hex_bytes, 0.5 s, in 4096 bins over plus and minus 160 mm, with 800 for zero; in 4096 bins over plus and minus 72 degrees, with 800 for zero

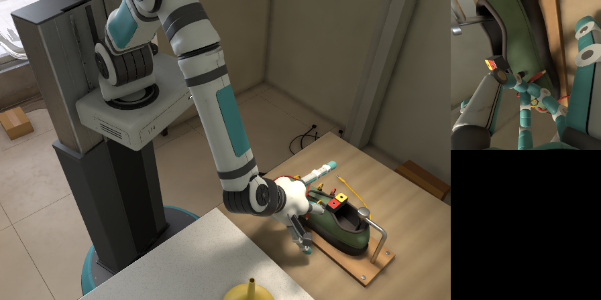R 197 729 583, 63 65 43, -73 30 61, 0, tips 0 -8 135, 100 -32 138, 7 3 137, -5 5 136, -103 -34 138. Base. Camera 825, 0 69 73, 100 0 0

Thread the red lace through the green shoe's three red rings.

7617C175D79586F6E8FFF8008008008057F4808800800800800800800800800800800800800
